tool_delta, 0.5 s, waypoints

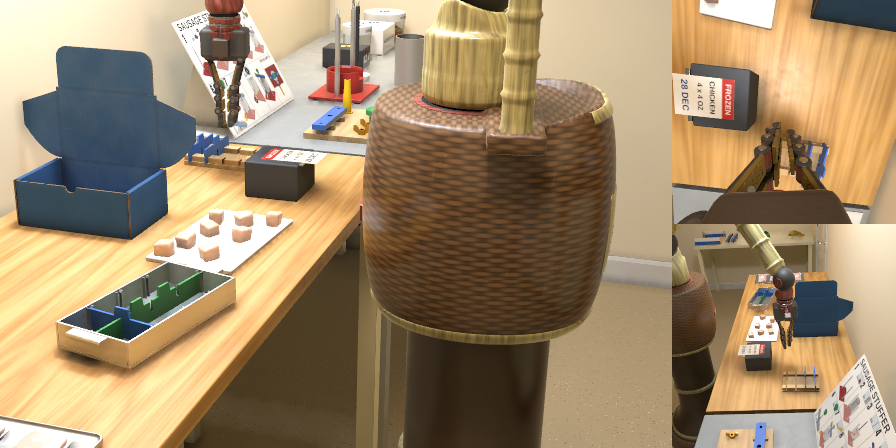R -215 538 2052, 0 100 -1, -99 0 12, 8. Camera 673, 0 35 94, 100 -1 0

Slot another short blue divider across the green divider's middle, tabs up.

R393547515500498522501
